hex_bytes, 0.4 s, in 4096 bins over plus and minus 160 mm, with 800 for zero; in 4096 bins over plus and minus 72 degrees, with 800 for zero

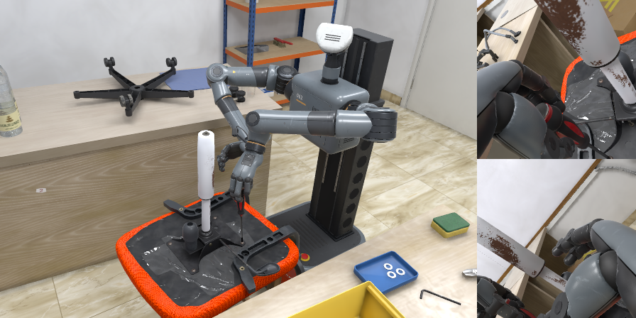R 17 735 1140, 8 1 -100, -100 0 -8, 83, tips 17 -3 123, 28 96 125, 6 96 125, -17 97 121. L 29 751 980, 0 100 -1, 42 1 91, 31, tips 17 -23 123, 26 -70 124, 6 -71 125, -13 -40 67. Camera 1584, 2 54 84, 100 -3 0

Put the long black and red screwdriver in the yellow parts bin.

8008008008008008002328008008008008008008008008008008008008037E18037DA7A2805C5180C78E7F380282A8038008387F38018017EA
